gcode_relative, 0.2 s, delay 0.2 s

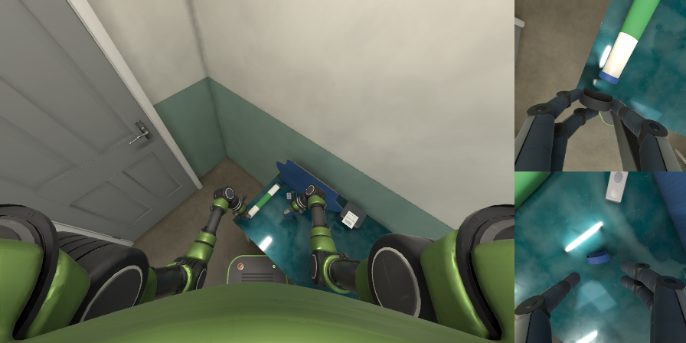R 408 -209 80, 0 0 -100, 29 -96 0, 57, tips 0 -38 146, 12 37 146, -12 36 147. L 383 87 103, 0 -1 -100, -41 -91 1, 26, tips 0 22 148, 12 -34 151, -12 -8 146. Base. Camera 101 0 1060, 51 0 -86, 0 -100 0

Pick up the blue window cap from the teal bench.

T1 G91 G1 X0.5 Y1.9 Z-27.6 A0.0 B0.1 C-2.6 S56.6
T2 G91 G1 X0.0 Y0.0 Z0.0 A0.0 B0.0 C0.0 S11.5
